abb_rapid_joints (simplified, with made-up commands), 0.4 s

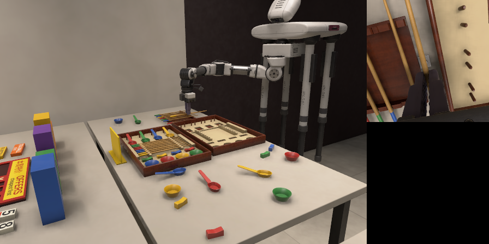R joints 56 95 -90 79 -85 91 -146, 814 -173 77, -1 0 -100, 19 98 0, 6. Torso joints 580. Base. Camera 1749 1029 492, -57 -77 -30, -79 61 -4
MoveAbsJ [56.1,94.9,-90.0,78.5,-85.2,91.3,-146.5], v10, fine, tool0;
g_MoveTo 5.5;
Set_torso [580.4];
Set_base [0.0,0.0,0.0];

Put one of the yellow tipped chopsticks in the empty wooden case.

MoveAbsJ [46.7,95.4,-90.1,81.5,-84.5,91.0,-134.4], v300, fine, tool0;
g_MoveTo 0.4;
